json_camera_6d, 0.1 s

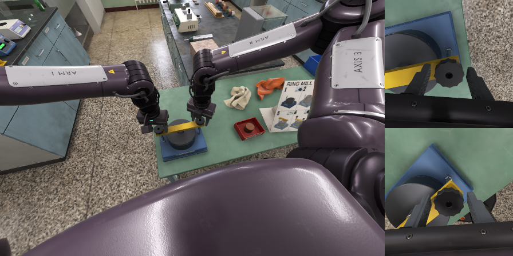R 37 -34 611, 0 52 86, 92 34 -21, 58. L -153 6 585, 0 52 86, -100 -5 3, 58. Base. Head -20 59. Camera 695, 0 -51 -86
{"right": {"position": [0.037, -0.034, 0.611], "rotation": [0.403, -0.783, 0.474, 0.915, 0.345, -0.209], "gripper": 0.058}, "left": {"position": [-0.153, 0.006, 0.585], "rotation": [-0.064, 0.854, -0.517, -0.998, -0.055, 0.032], "gripper": 0.058}, "base": [0.000, 0.000, 0.000], "head": [-0.357, 1.027]}

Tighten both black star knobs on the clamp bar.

{"right": {"position": [0.036, -0.035, 0.611], "rotation": [-0.056, -0.854, 0.517, 0.998, -0.049, 0.027], "gripper": 0.058}, "left": {"position": [-0.154, 0.007, 0.585], "rotation": [0.404, 0.782, -0.474, -0.915, 0.346, -0.209], "gripper": 0.058}, "base": [0.000, 0.000, 0.000], "head": [-0.357, 1.026]}
